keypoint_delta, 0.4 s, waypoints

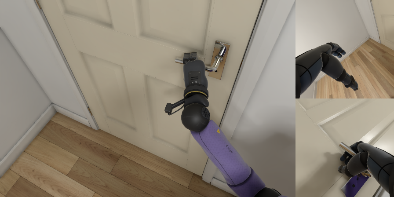R 100 557 518, 23 57 79, -8 -80 60, 13, tips 17 25 105, 26 54 106, 7 54 106. L -152 336 5, 0 100 0, 89 0 -47, 83, tips 17 11 104, 26 -92 107, 7 -92 107. Camera 1541, -6 81 58, 100 7 0

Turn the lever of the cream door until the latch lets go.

R497527502542496481533515478t500506500i500501500m500497500 L500500501
